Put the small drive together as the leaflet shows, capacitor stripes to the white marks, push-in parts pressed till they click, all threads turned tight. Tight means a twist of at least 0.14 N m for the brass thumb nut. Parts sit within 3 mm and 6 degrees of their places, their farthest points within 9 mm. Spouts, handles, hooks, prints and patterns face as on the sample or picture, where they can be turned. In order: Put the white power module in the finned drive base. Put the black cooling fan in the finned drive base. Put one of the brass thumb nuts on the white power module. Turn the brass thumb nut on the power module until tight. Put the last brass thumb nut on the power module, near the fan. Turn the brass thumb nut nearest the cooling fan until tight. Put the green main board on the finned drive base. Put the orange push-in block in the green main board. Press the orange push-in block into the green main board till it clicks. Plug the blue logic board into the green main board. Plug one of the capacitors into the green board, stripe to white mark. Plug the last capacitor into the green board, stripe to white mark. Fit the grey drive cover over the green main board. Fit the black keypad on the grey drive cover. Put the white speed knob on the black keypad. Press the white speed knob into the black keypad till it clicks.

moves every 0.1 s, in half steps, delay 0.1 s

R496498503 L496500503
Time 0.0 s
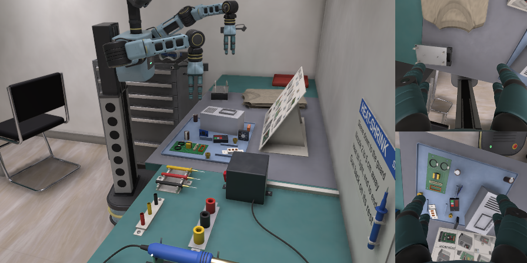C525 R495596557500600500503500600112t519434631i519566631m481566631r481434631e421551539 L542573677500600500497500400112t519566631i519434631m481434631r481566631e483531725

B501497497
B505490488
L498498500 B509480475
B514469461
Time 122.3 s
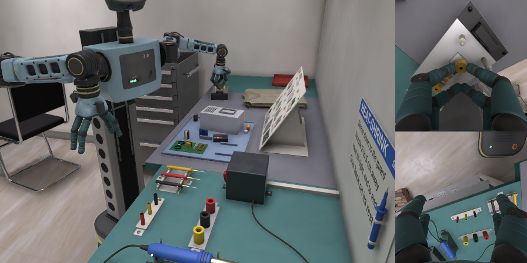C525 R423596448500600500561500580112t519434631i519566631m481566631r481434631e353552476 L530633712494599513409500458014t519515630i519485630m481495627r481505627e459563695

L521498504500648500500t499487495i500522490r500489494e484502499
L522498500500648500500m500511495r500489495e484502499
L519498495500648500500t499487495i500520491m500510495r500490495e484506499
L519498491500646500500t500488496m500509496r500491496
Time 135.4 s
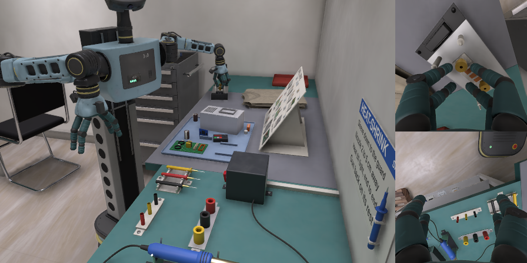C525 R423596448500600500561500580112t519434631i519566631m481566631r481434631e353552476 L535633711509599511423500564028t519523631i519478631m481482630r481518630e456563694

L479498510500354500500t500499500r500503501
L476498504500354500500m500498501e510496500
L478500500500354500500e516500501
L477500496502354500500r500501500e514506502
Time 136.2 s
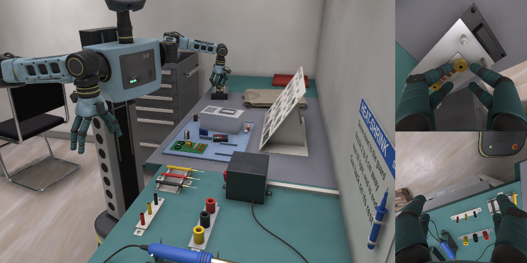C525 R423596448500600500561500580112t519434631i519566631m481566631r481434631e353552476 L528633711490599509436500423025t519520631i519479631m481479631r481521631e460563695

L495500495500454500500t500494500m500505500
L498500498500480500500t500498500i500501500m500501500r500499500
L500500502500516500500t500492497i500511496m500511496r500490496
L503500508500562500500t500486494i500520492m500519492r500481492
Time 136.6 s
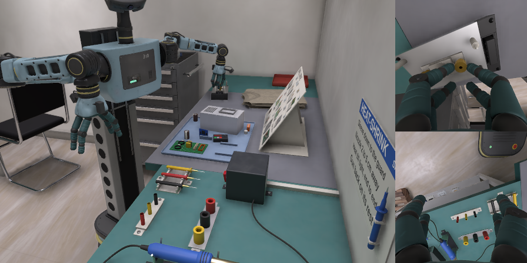C525 R423596448500600500561500580112t519434631i519566631m481566631r481434631e353552476 L528633710488599507453500412018t519516632i519482631m481484631r481517631e460563695

L508500513500604500500t500486493i500521491m500519491r500481491e490498500
L513498514500628500500t500487495i500519492m500511495r500489495e490498500
L517498513500636500500t500489496i500516494m500506498r500494498e490498500
L518498509500638500500t500490497i500515495m500504499r500496499e490500500
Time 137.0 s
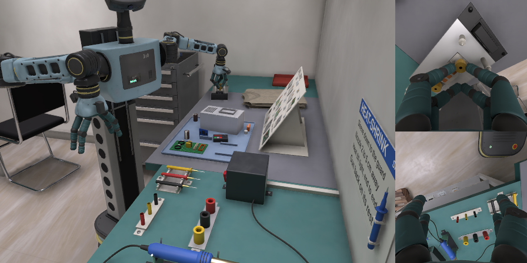C525 R423596448500600500561500580112t519434631i519566631m481566631r481434631e353552476 L529633712493599512415500447014t519514630i519484630m481494627r481506627e460562695

L519498505500640500500t500491497i500513495m500503499r500497499e484500499
L520500499500640500500t500492497i500512496m500502499r500498499e482506499
L515500495500618500500t500493498i500509497m500499500r500501500e484504499
L509500494500578500500t500494498i500507498m500498501r500502501e492500499
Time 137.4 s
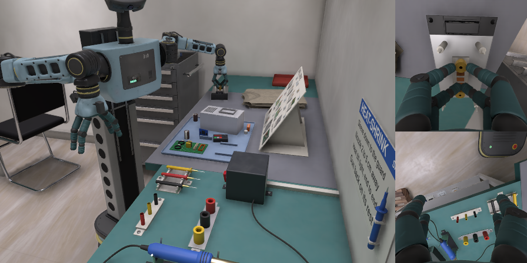C525 R423596448500600500561500580112t519434631i519566631m481566631r481434631e353552476 L533633712503599513402500520015t519515631i519484631m481494628r481507628e457562694

Lt500495498i500506498m500497501r500503501e498502500
L502498498t500496499r500503501
Li500506498m500498501
Lr500501501
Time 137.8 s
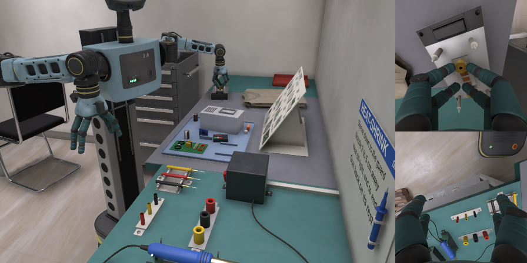C525 R423596448500600500561500580112t519434631i519566631m481566631r481434631e353552476 L534633712506599512410500543016t519515631i519483631m481491629r481510629e456563694

L500500498500504500500t499495498i500507498
L504500497500526500500
L505500495500552500500i500506498
L509500494500572498500
L509498492500578498500t500495499
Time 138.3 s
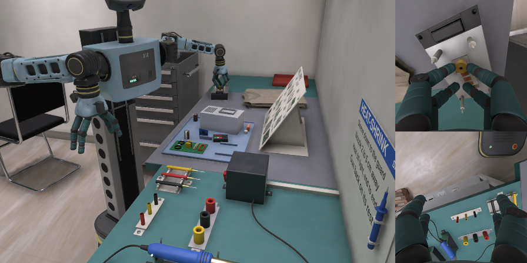C525 R423596448500600500561500580112t519434631i519566631m481566631r481434631e352552476 L534633712508599511418500557016t519515631i519484631m481490629r481510629e456563694

L507498493500558500500m500501500
L503498495500534500500m500499500
L502500500m500500499
Lt499496498i501504498m500499500r500501500
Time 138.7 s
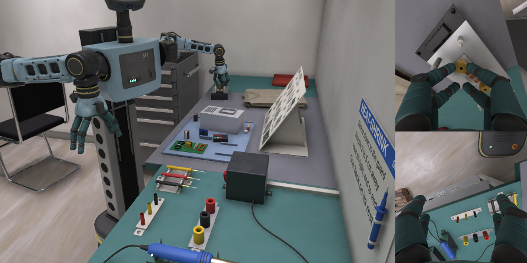C525 R423596448500600500561500580112t519434631i519566631m481566631r481434631e352552476 L535633710511599508439500579016t519516631i519484631m481490629r481510629e455563694

Lt499496499i501503499m500498501r500502501
Lt499497499i501503499
L502498500t500498499i500502499m500499500r500501500
L502496500t501500500i500501500m500501499r500499499
L498494502503480495500t500502500i500498500m500499499r500501499
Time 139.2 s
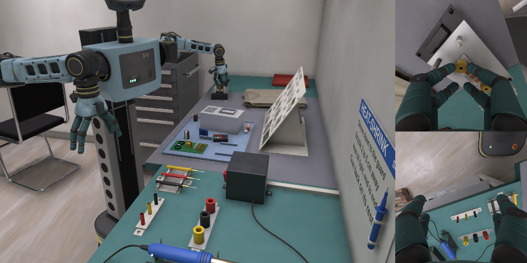C525 R423596448500600500561500580112t519434631i519566631m481566631r481434631e352552476 L535633710511599508440500580017t519516631i519483631m481489630r481512630e455563694

L495492505510446490500t500504500i500496500m500496500r500504500e486498498
L489494506514412487500t500504500i500495500m500495500r500505500
L485496509513392492500i500498500m500495501r500505501
L485500507508384497500t500501500i500499500m500495501r500505501
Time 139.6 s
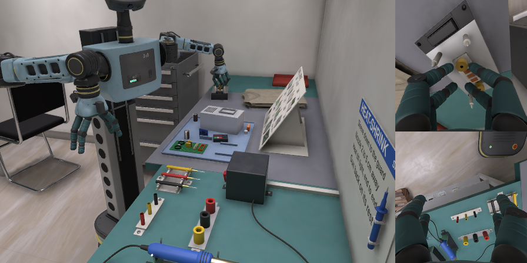C525 R423596448500600500561500580112t519434631i519566631m481566631r481434631e353552476 L534632711511598518415500553026t519521632i519479631m481485629r481516630e454562694

L485504505504382499500m500495501r500504501e525498502
Re500496502 L488506502502400500500m500496501r500504501e523504504
L490504502500434500500
Lm500498501
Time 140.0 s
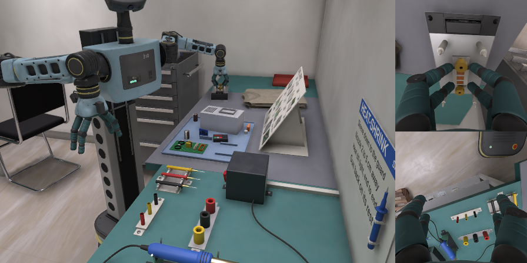C525 R423596448500600500561500580112t519434631i519566631m481566631r481434631e353552476 L532633712500597522400500499026t519521632i519479631m481480630r481520631e458562694

L498500500500490500500
hold
hold
L498502500
L498504498
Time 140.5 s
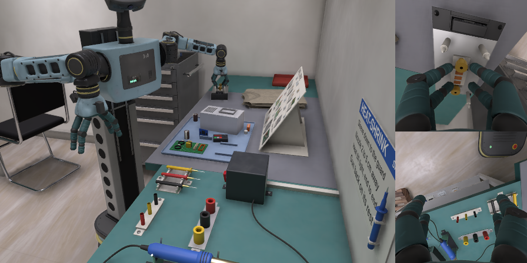C525 R423596448500600500561500580112t519434631i519566631m481566631r481434631e353551476 L532633712499597522400500495026t519521632i519479631m481479631r481520631e458562695

hold
hold
hold
Lt499494499i500505500m500505500r500496500
hold
